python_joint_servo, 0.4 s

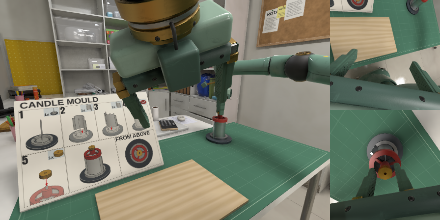R joints 118 35 -111 44 -107 106 -79, 673 -393 903, 0 -1 -100, 79 -62 1, 37. L joints 99 55 -40 143 134 -104 -84, 385 130 1053, 35 -52 -77, -51 -80 31, 110. Torso joints 189. Camera 213 289 1105, 78 -58 -24, -59 -80 0
right.servo_j([2.065, 0.612, -1.946, 0.775, -1.863, 1.853, -1.371])
right.gripper.move(0.037)
left.servo_j([1.724, 0.962, -0.706, 2.503, 2.344, -1.814, -1.463])
left.gripper.move(0.110)
torso.move(0.189)

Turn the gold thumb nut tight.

right.servo_j([2.080, 0.616, -1.985, 0.788, -1.819, 1.826, -2.273])
